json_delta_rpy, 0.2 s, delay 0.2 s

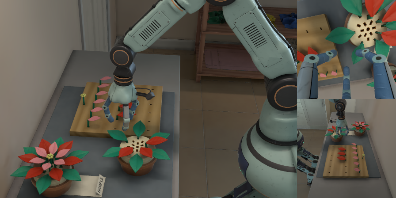R 464 -13 133, 3 6 -100, 64 76 6, 55, tips 0 -35 147, 30 17 147, -31 18 147. Base. Camera 318 1021 976, 5 -81 -59, -100 -7 2

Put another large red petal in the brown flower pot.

{"arm": {"position": {"x": 0.6, "y": -17.8, "z": -1.6}, "rotation": {"roll": -0.3, "pitch": 0.7, "yaw": -17.7}}}
